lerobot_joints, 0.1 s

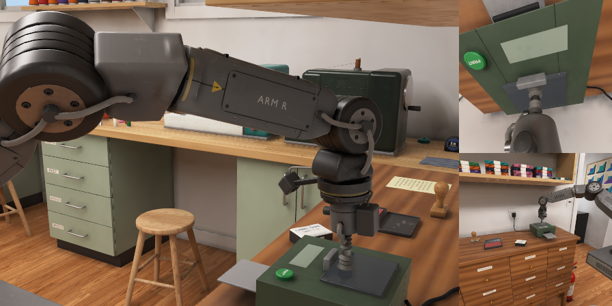R joints -7 48 49 74 -40 71 57, 544 330 86, 9 1 -100, 0 100 1, 0. Torso joints 504. Base. Camera 711 -262 393, -50 83 -24, 86 51 0
{"j1.pos": -6.6, "j2.pos": 48.0, "j3.pos": 49.3, "j4.pos": 73.8, "j5.pos": -40.0, "j6.pos": 70.8, "j7.pos": 57.2, "grip.pos": 0, "t1.pos": 504.4, "forward.pos": 0.0, "left.pos": 0.0, "turn_left.pos": 0.0}

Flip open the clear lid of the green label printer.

{"j1.pos": -6.6, "j2.pos": 48.1, "j3.pos": 49.1, "j4.pos": 74.4, "j5.pos": -40.1, "j6.pos": 70.2, "j7.pos": 57.5, "grip.pos": 0, "t1.pos": 504.1, "forward.pos": 0.0, "left.pos": 0.0, "turn_left.pos": 0.0}
